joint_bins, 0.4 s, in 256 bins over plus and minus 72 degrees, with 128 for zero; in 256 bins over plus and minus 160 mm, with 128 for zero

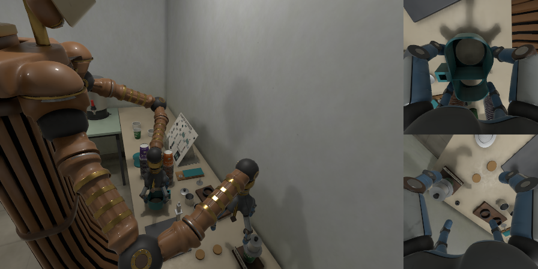R joints 71 59 -78 101 60 -106 -68, 633 -480 241, 0 0 -100, 0 100 0, 168, tips 0 -95 179, 93 0 179, 0 93 179, -93 0 179. L joints 14 69 -117 115 58 -76 137, 385 -83 74, 0 0 -100, -90 -44 0, 117, tips 0 68 178, 75 -2 179, 3 -68 178, -75 2 179. Torso joints 428. Base. Camera 237 -869 948, 40 77 -50, 91 -40 10

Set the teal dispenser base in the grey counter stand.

128 128 128 128 128 128 128 184 128 136 128 117 128 128 128 117 128 139 128 128 116 132 146 131 141 115 144 133 128 128 128 128 129 128 127 128 128 128 127 128 129 128 128 128
